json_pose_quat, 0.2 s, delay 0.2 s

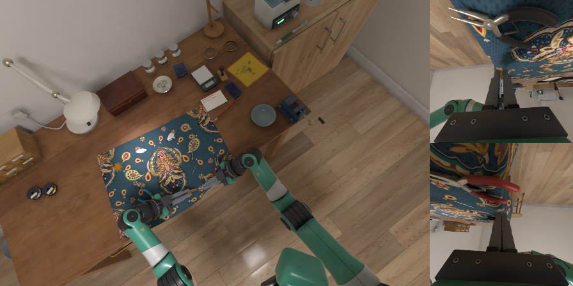R 524 57 778, 8 79 -61, -100 8 -3, 0. L 534 135 787, 6 -74 -67, 100 8 0, 6. Base. Camera 359 4 1697, 32 -7 -95, -47 -88 -10
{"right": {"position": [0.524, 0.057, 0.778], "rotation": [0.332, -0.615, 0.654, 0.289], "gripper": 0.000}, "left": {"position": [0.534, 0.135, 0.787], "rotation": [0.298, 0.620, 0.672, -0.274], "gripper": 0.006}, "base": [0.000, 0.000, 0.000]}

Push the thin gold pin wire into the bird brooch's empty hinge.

{"right": {"position": [0.521, 0.062, 0.784], "rotation": [0.411, -0.625, 0.632, 0.202]}, "left": {"position": [0.533, 0.135, 0.793], "gripper": 0.003}}
